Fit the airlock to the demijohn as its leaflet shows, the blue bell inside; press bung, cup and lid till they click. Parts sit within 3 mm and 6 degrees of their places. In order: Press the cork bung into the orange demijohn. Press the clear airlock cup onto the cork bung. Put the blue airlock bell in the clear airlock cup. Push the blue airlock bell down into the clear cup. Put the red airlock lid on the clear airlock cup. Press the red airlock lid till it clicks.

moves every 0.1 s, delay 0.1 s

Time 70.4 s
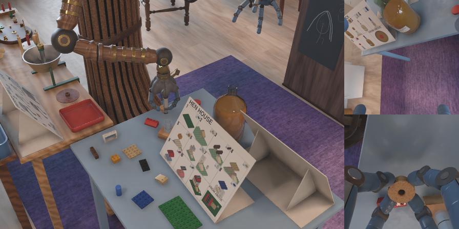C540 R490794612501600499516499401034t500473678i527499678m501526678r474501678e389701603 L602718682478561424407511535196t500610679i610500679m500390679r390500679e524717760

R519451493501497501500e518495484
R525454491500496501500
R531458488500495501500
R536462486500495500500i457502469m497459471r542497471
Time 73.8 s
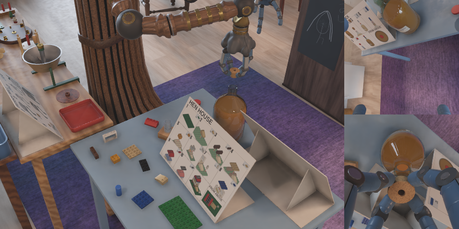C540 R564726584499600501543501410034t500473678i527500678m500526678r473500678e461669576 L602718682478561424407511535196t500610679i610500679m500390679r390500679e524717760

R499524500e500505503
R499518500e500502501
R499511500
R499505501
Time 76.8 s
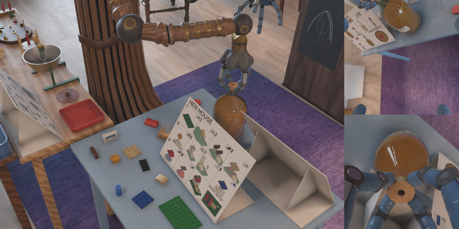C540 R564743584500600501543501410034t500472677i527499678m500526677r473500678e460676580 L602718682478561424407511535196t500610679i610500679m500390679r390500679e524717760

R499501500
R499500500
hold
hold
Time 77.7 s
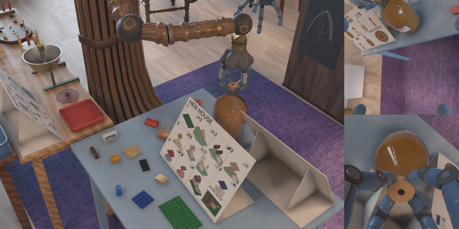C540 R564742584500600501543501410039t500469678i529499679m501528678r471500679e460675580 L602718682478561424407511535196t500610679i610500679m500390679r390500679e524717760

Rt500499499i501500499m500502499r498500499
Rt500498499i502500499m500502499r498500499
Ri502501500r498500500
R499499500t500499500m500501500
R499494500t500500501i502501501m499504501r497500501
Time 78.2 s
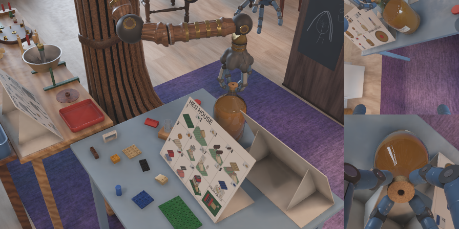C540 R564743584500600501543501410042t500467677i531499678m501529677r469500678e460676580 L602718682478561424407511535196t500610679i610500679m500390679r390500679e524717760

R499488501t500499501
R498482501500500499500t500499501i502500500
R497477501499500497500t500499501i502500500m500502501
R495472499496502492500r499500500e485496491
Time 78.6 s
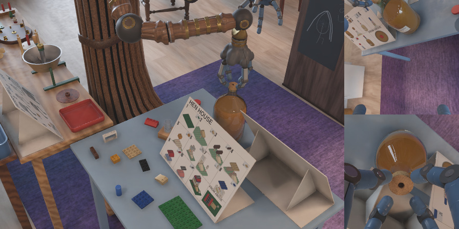C540 R564735584502600500543499410047t500466678i533500678m500533678r467500679e458674578 L602718682478561424407511535196t500610679i610500679m500390679r390500679e524717760

R491470499493502488500e474501490
R486473497492503485500e466508493
R483477496492503484500
R480481495491503484500
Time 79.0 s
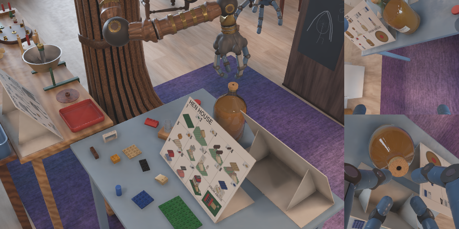C540 R560722582523597488537480409048t500466679i534500679m500534679r466500679e443678576 L602718682478561424407511535196t500610679i610500679m500390679r390500679e524717760

R478485495490503484500
R477488494490503484500e454518508
R476490493490503484500e453518511
R473493492490504484500e451519516
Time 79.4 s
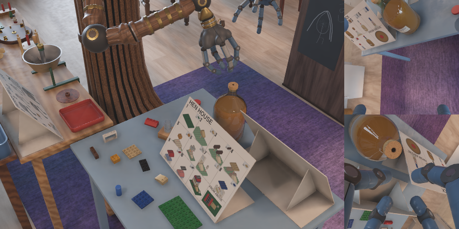C540 R552716579542587474527461412048t500466679i534500679m500534679r466500679e427685578 L602718682478561424407511535196t500610679i610500679m500390679r390500679e524717760

R471495492490504485500e449517519
R467497493490505486500e446501509
R462502495491506488500e444484496
R457512498498506496500e453484497
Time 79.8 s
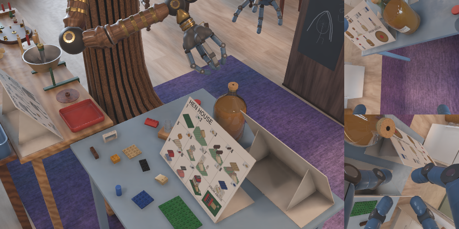C540 R537713575559569457508442419048t500466679i534500679m500534679r466500679e396688584 L602718682478561424407511535196t500610679i610500679m500390679r390500679e524717760

R454522502506507504500e467493504
R457529508511508509500e479499507
R463535512513507511500e489503508
R469539515514507512500e496506508
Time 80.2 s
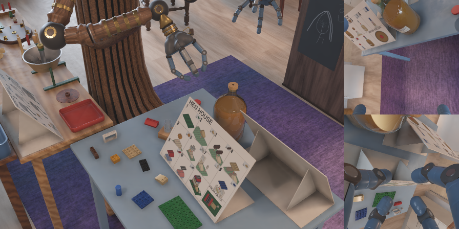C540 R520723577550577459504451413048t500466679i534500679m500534679r466500679e385687587 L602718682478561424407511535196t500610679i610500679m500390679r390500679e524717760

R472540516515507513500e502508507
R475541514515507513500e506508506
R477542512515508513500e508509506
R479545509514508513500e510509506
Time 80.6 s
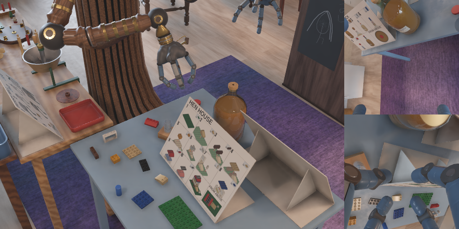C540 R508741583532591473501471404048t500466679i534500679m500534679r466500679e383690592 L602718682478561424407511535196t500610679i610500679m500390679r390500679e524717760

R480548505513507513500e511509505
R482550500513507513500e513509504
R484551496512506512500e515509504
R487549492510505510500e515507503
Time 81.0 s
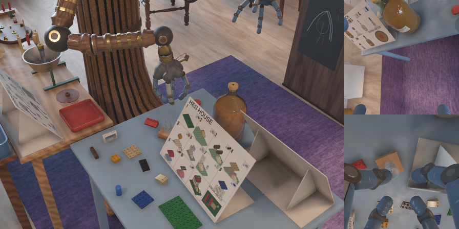C540 R499763585511599489493490401048t500466679i534500679m500534679r466500679e386694595 L602718682478561424407511535196t500610679i610500679m500390679r390500679e524717760

R490545491508505508500e515506502
R493534491505503505500e512504500
R496521494502502502500
R498510497500501501500
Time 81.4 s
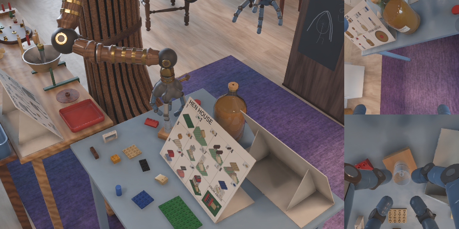C540 R495781581501600500488500401048t500466679i534500679m500534679r466500679e392698596 L602718682478561424407511535196t500610679i610500679m500390679r390500679e524717760

hold
hold
hold
hold
hold
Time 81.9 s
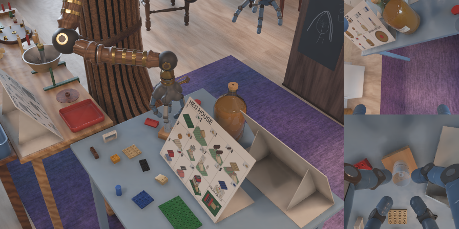C540 R495781581500600500488500401048t500466679i534500679m500534679r466500679e393698596 L602718682478561424407511535196t500610679i610500679m500390679r390500679e524717760

R499506501
R499512501
R499521501
R499527501501500500500
R500527502
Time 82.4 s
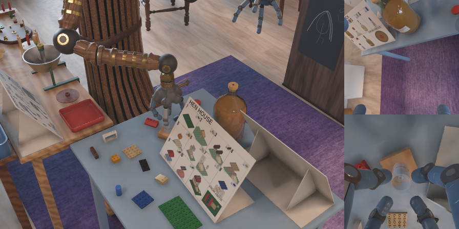C540 R495787580500600499488499401048t500466679i534500679m500534679r466500679e393699598 L602718682478561424407511535196t500610679i610500679m500390679r390500679e524717760

R500522501
R500517501e504501500
R500512501
R499507501
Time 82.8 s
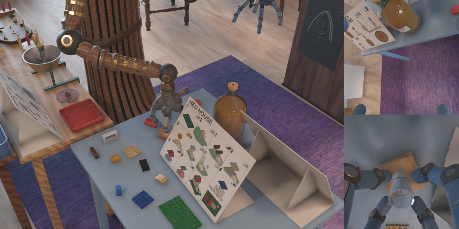C540 R495797581500600501488501401048t500466679i534500679m500534679r466500679e396701600 L602718682478561424407511535196t500610679i610500679m500390679r390500679e524717760

hold
hold
hold
hold
hold
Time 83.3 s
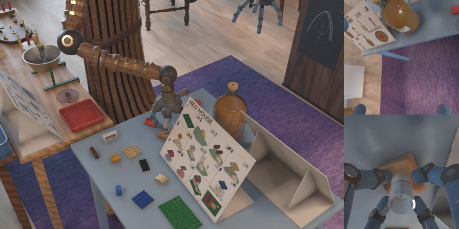C540 R495798581500600500488500401048t500466679i534500679m500534679r466500679e396701600 L602718682478561424407511535196t500610679i610500679m500390679r390500679e524717760

R500500500
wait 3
Rt500505500i496500500m500495500r505500500
hold
Rt500505500i496500500m500495500r505500500
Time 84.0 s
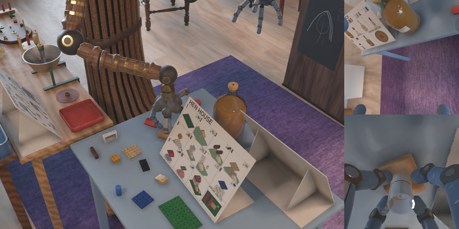C540 R495798581500600500488500401041t500470679i532500679m500531679r469500679e396701600 L602718682478561424407511535196t500610679i610500679m500390679r390500679e524717760

Rt500505500i496500500m500495500r505500500
Rt500505500i496500500m500495500r505500500
Rt500505500i495500500m500495500r505500500
Rt500500499i495500501m500499500r501500500
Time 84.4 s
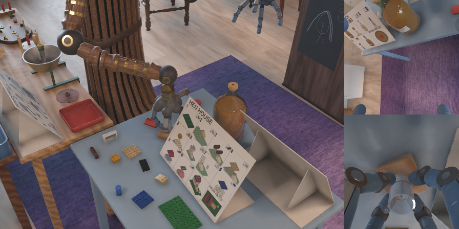C540 R495798581500600500488500401033t500474680i527500679m500527680r473500680e396701600 L602718682478561424407511535196t500610679i610500679m500390679r390500679e524717760

Rt500499499i495500500m500500499r500500499
Rt500508496i491500495m500488494r511500494
Rt500521490i476500485m500472484r528500484
Rt500525487i469501479m500465479r535500479
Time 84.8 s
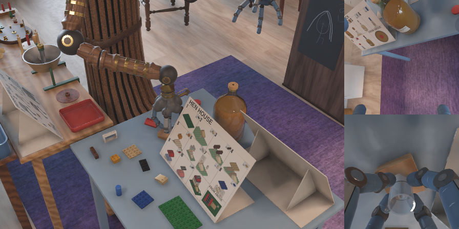C540 R495798581500600500488500401030t500476678i524499678m500525679r474500678e396701600 L602718682478561424407511535196t500610679i610500679m500390679r390500679e524717760

hold
R500497501
R500491501
R499485501
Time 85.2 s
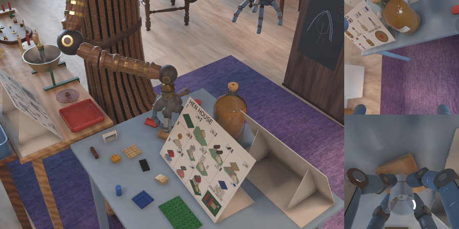C540 R495797581500600500488500401029t500477678i524499678m501525679r475501678e396701600 L602718682478561424407511535196t500610679i610500679m500390679r390500679e524717760

R499480501
R499473500500499500500
R500464500500497500500t500524486i468501479m499464477r534498478e495490487
R500456501500496500500t500525484i466502477m499462475r536498476e496487483
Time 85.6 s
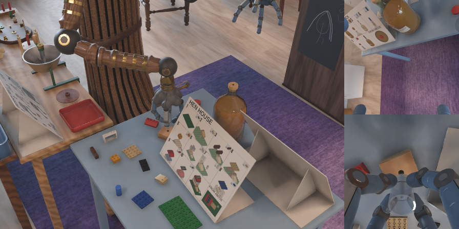C540 R495784581501600500490500401029t500477678i524499678m501525679r475501678e393698597 L602718682478561424407511535196t500610679i610500679m500390679r390500679e524717760

R501450501500495500500t500528482i462502473m499458471r540498472e498485482
R502447501500494501500t500531480i459502470m499455467r543499469e501484481
R503446502500493501500e505484480
R505446503501492501500e508484479
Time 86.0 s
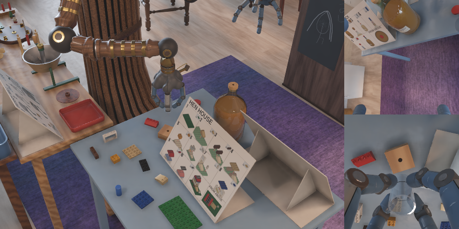C540 R496764581501600499497499400028t500477678i524500678m501525678r476501678e391693591 L602718682478561424407511535196t500610679i610500679m500390679r390500679e524717760

R507446502501491500500m498455467r543498469e512482477
R514450504500491500500e520479473
R524457506500491501500e530469464
R536469508500491501500e543470465
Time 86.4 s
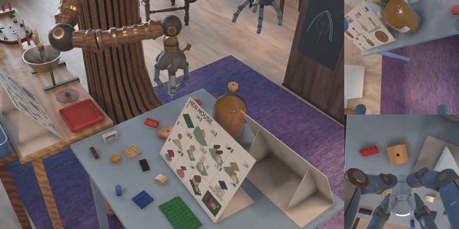C540 R501741582501600499510499401028t500477678i524500678m501525678r476501678e395686582 L602718682478561424407511535196t500610679i610500679m500390679r390500679e524717760

R547483509501491500500e553480476
R553488510501491500500
R553485508500490500500
R551480507500491499500
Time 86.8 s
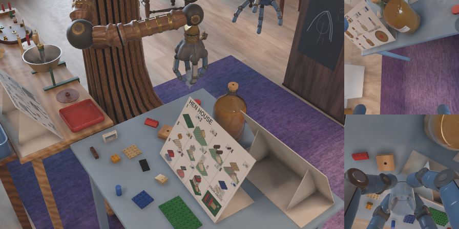C540 R521733585499600500524500403028t500477678i524500678m501525678r476501678e416676571 L602718682478561424407511535196t500610679i610500679m500390679r390500679e524717760

R549477506500492499500e553478491
R549477505499492499500e552475493
R551479502499492498500e552475497
R549482499500494498500e549476500
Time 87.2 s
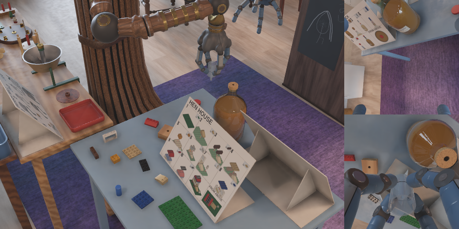C540 R546722587499600500537500407028t500477678i524500678m501525678r476501678e445665567 L602718682478561424407511535196t500610679i610500679m500390679r390500679e524717760

R546486496500495499500
R537491494500496499500
R524496494t501531479i460503470r543497469
R512500495499499498500
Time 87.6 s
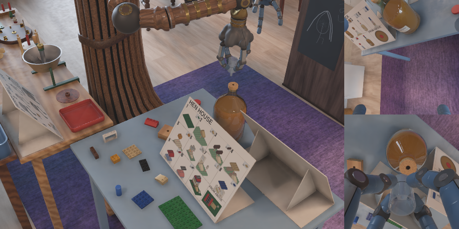C540 R563717585499600501543501410028t500477678i524500678m501525678r476501678e460658569 L602718682478561424407511535196t500610679i610500679m500390679r390500679e524717760

hold
hold
hold
hold
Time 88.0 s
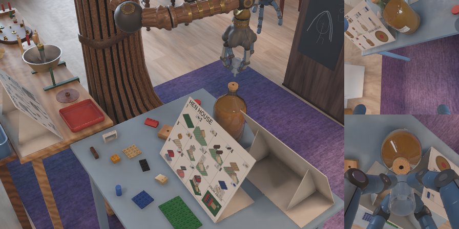C540 R564717584501600500543500410028t500477678i524500678m501525678r476501678e461658569 L602718682478561424407511535196t500610679i610500679m500390679r390500679e524717760

hold
hold
Rt501531479i460502471m498454466
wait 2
R498505500
R498510501500500501500
R499516501501500501500
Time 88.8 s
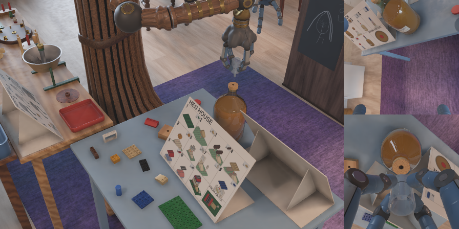C540 R564719584500600500543500410028t500477678i524500678m501525678r476501678e461659570 L602718682478561424407511535196t500610679i610500679m500390679r390500679e524717760

R499519501e503503503
R499517501t501531479i461503472
R498512500
hold
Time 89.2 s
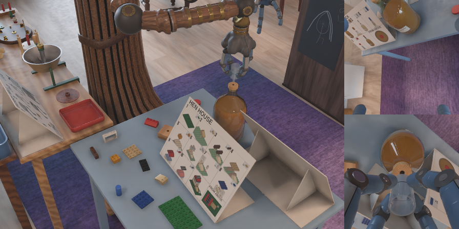C540 R564726584499600501543501410028t500477678i524500678m501525678r476501678e460661571 L602718682478561424407511535196t500610679i610500679m500390679r390500679e524717760

hold
R499500501
hold
Rt501531479
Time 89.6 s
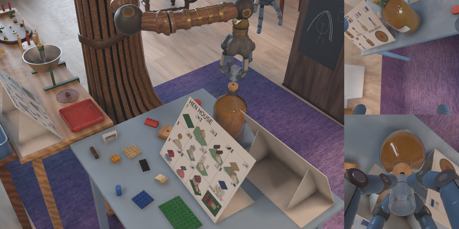C540 R564727584500600501543501410028t500477678i524500678m500525678r476501678e460662571 L602718682478561424407511535196t500610679i610500679m500390679r390500679e524717760

R500501500t501531479
R500502501t501531479
R499504501t501531479
R499505501t501531479
R499506500t501531479i461503473
